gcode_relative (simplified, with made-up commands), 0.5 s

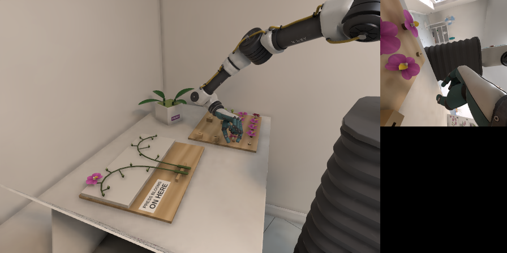R -25 -508 874, 50 48 -72, -45 85 27, 12, tips 15 28 124, 15 66 125, 6 44 74, -10 40 66, -22 39 60. Base. Camera 653 -104 1333, -64 -62 -46, -70 71 2

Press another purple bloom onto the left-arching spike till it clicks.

G91 G1 X-0.1 Y-0.2 Z-0.2 A0.0 B0.0 C0.0 S11.9
M100 (base) -85.9 -42.3 2.8
